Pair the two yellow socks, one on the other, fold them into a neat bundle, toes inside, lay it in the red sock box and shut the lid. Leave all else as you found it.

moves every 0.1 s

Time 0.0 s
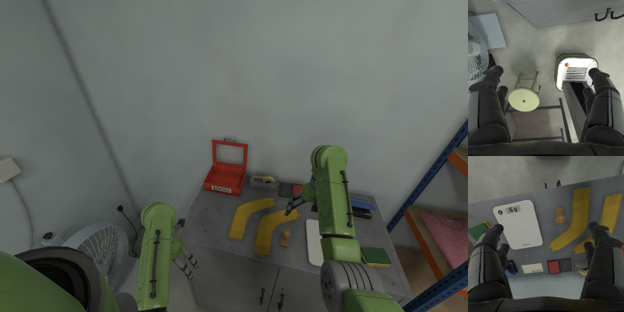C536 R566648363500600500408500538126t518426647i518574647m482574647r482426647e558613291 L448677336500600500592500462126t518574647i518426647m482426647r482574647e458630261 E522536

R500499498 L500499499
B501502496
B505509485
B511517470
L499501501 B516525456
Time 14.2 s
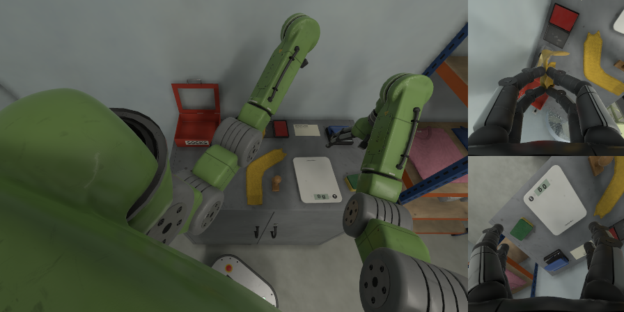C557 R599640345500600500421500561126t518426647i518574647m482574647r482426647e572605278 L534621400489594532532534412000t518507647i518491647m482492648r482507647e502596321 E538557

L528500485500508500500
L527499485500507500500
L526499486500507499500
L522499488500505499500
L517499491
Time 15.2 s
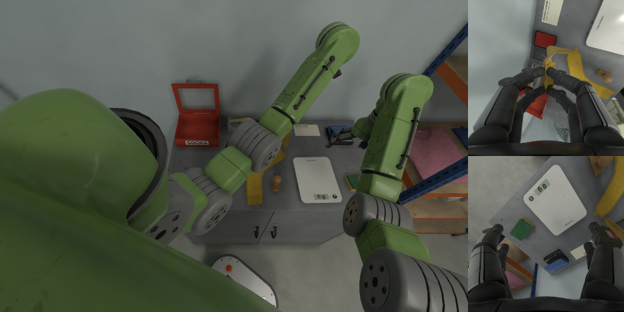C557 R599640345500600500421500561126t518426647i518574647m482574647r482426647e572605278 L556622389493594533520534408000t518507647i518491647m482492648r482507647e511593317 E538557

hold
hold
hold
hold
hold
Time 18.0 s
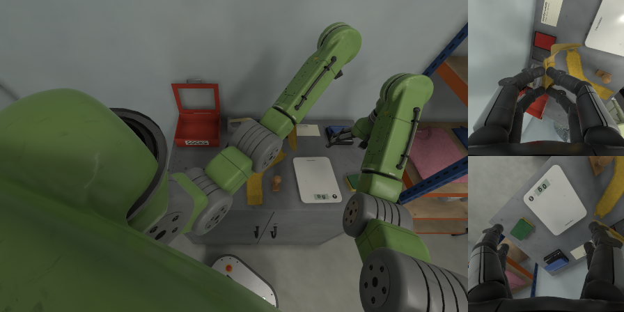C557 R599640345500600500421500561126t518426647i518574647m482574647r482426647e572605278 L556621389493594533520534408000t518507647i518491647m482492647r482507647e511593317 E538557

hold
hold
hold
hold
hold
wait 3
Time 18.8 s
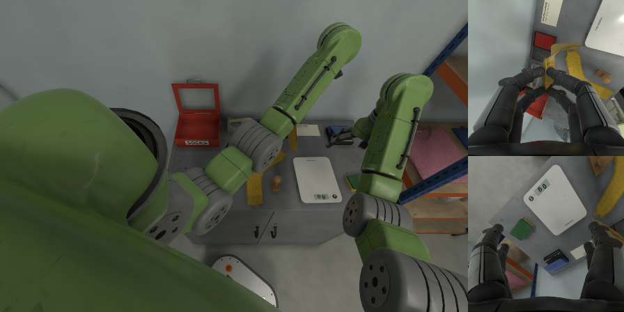C557 R599640345500600500421500561126t518426647i518574647m482574647r482426647e572605278 L556621389493594533520534408000t518506647i518491647m482492647r482507647e511593317 E538557

hold
hold
hold
hold
hold
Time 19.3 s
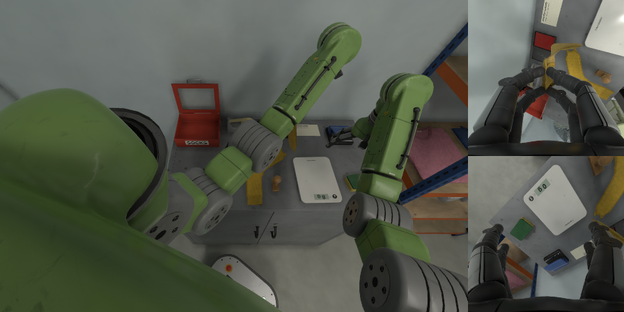C557 R599640345500600500421500561126t518426647i518574647m482574647r482426647e572605278 L556621389493594533520534408000t518506647i518491647m482492647r482507647e511593317 E538557

hold
hold
hold
hold
hold
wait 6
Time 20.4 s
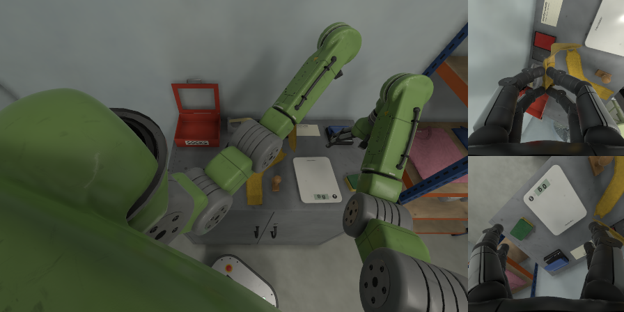C557 R599640345500600500421500561126t518426647i518574647m482574647r482426647e572605278 L556621389493594533520534408000t518506647i518491647m482492647r482507647e511593317 E538557

hold
hold
hold
hold
hold
L496501497501494500500
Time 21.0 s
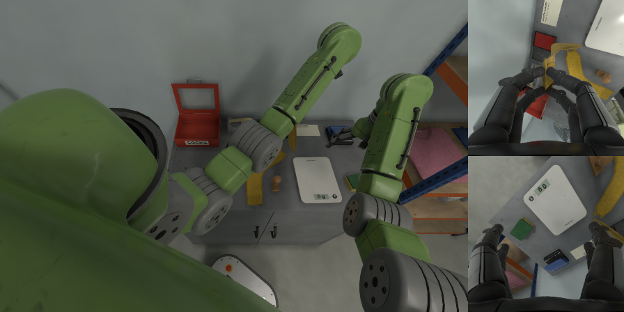C557 R599640345500600500421500561126t518426647i518574647m482574647r482426647e572605278 L556621389493594533520534408000t518506647i518491647m482492647r482507647e511593317 E538557

L493502495501488500500
L492503493500485501500e502499500
L491503492500483501500e503498500
L489506492500483500500
L488510491500486500500
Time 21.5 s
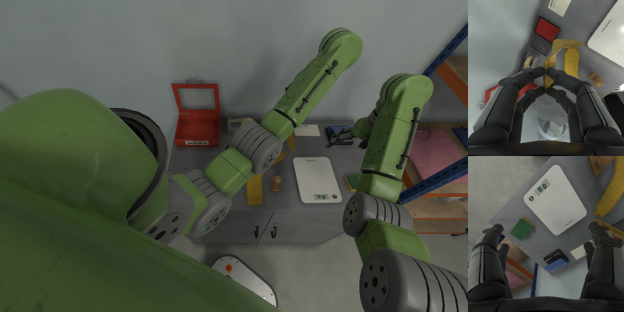C557 R599640345500600500421500561126t518426647i518574647m482574647r482426647e572606278 L552624386484594531544534417000t518506647i518491647m482492647r482507647e511593315 E538557

L487513491500492500500
L487516490499498500500
L484520487498503499500
L481523482497506499500
L478526478496507499500
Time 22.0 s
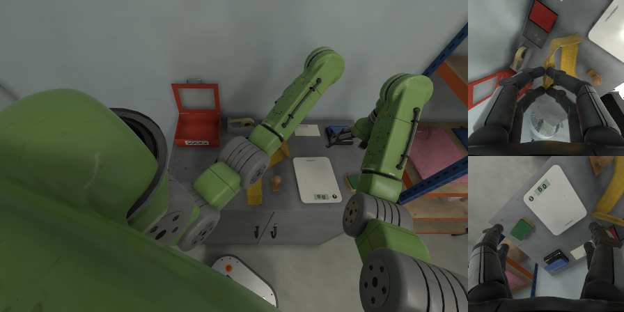C557 R599640345500600500421500561126t518426647i518574647m482574647r482426647e572605278 L544634380485595528546532417000t518506647i518491647m482492647r482507647e503602309 E537557

L477527477496508498500
L478527477496508498500
L478527478496508499500e479524483
L478527478495508499500e479523483
L478528477495508499500
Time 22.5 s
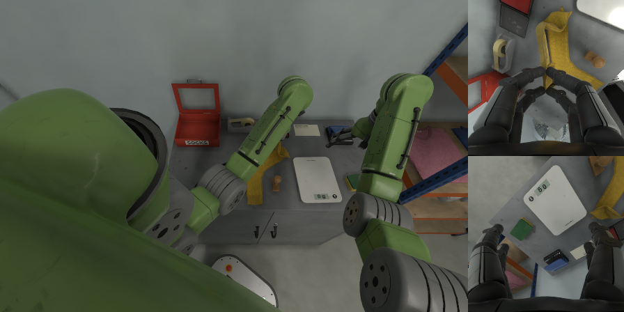C557 R599640345500600500421500561126t518426647i518574647m482574647r482426647e572605278 L532649368492597523534524409000t518506647i518491647m482492647r482507647e490615298 E538557

L480529476495508499500
L481529476495508499500
L485530476495509499500
L489531475494509499500
L493532474494508499500
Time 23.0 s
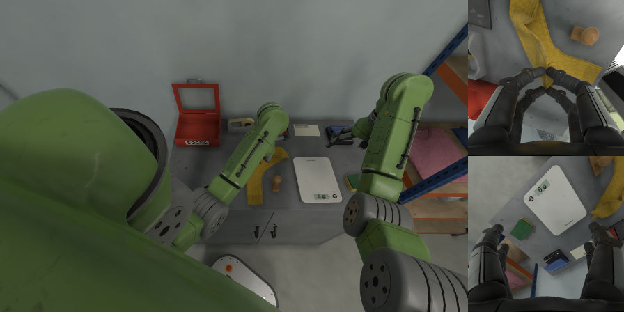C557 R599640345500600500421500561126t518426647i518574647m482574647r482426647e573605278 L524666356497599515519515403000t518507647i518491647m482492647r482507647e480624287 E538557

L496532474494508499500
L498532474494509499500
L498532475494509499500
L498531475494508500500
L497530475494507500500
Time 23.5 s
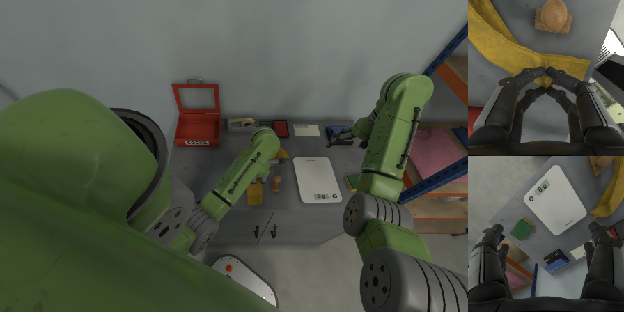C557 R599640345500600500421500561126t518426647i518574647m482574647r482426647e573605278 L522684342500600504503504400000t519507647i518491647m482492647r482507647e474629280 E537557

L498525478496505500500
L499519482
L499515485500501500500e494508492
L499512488t500475485i500535478m500534478
L500506493t500483490i500526485m500525485r500475485
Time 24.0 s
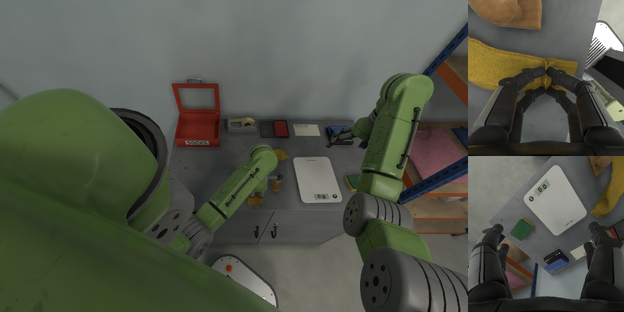C557 R599640345500600500421500561126t518426647i518574647m482574647r482426647e573605278 L522694333499600500498500400000t519507647i518491647m482492647r482507647e470632275 E538557

Lt500498496i500507495m500506495r500494495
Lt500509499i500493499m500492499r500508499
Lt500510500i500491500m500490500r500510500
Lt500511501i500489501m500489501r500512501
Lt500504501i500494501m500494501r500506501
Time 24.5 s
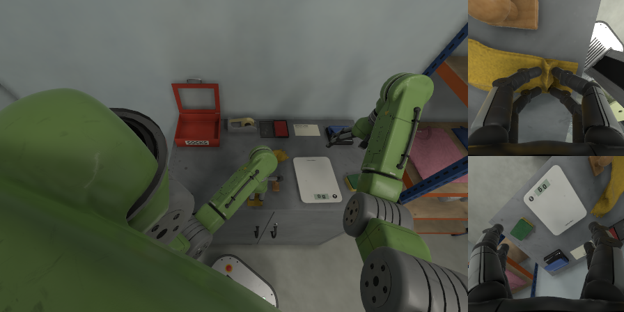C557 R599640345500600500421500561126t518426647i518574647m482574647r482426647e573605278 L522695332500600500498500400016t519517646i518484646m482484646r482516646e470633274 E538557

Li500498500m500499500r500501500
Lt500499500i500502500
Lt500495498i500507498m500507498r500493498
Lt500494497i500510497m500509497r500491497
Lt500496498i500507498m500507498r500494498
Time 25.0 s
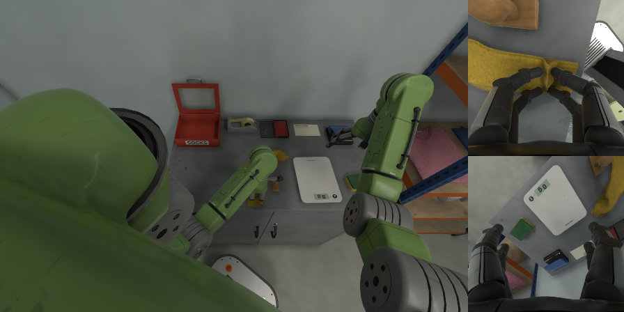C557 R599640345500600500421500561126t518426647i518574647m482574647r482426647e573605278 L522695332500600500498500400008t519513645i518489645m482489644r482511644e470633274 E538557

Lt500499500i500502500m500502500r500499500
Lt500501501i500498501m500498501r500502501
L500495499t500502501i500496501m500497501r500504501
L500487500500500499500t500506501i500492501m500493501r500507501
L499479506500504499500t500510502i500487502m500488502r500512502
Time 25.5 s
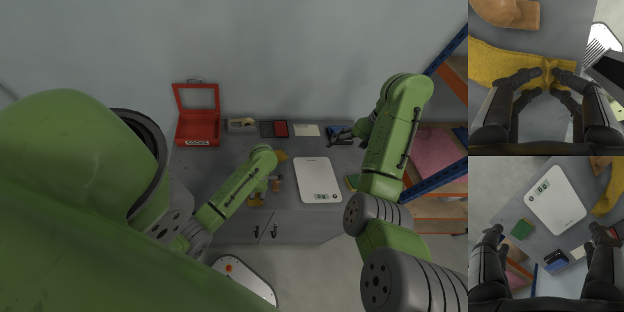C557 R599640345500600500421500561126t518426647i518574647m482574647r482426647e573605278 L522691333501600500497500400016t519517646i518485646m482485645r482516645e470632274 E537557

L499473520500511500500t500511501i500487501m500487501r500512501
L500474534500518500500r500509501
L501482544500523500500m500495500
L505489548500526500500
L511492548500527501500
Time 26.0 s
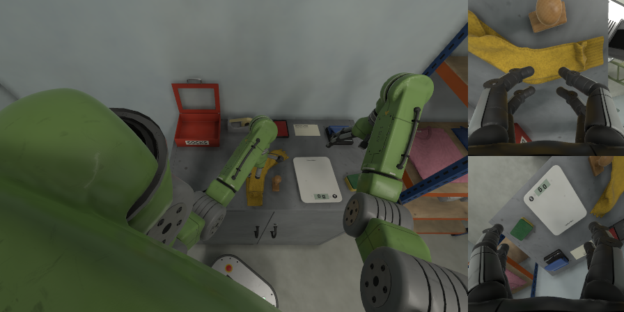C557 R599640345500600500421500561126t518426647i518574647m482574647r482426647e573605278 L523681354501600499459500409036t519526647i518474646m482474646r482526647e479629288 E538557

L519494544501527500500
L529497540501527500500
L537501534501526500500
L544502530501524499500
L544506525501521499500
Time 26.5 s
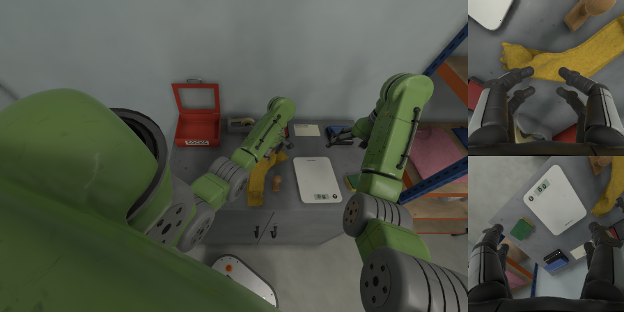C557 R599640345500600500421500561126t518426647i518574647m482574647r482426647e572605278 L541682375500600498422499438036t519526647i518474646m482474646r482526647e495621310 E538557

L539512521502516499500
L530517514502510499500
L518517507502505499500
L508514502
L502507499
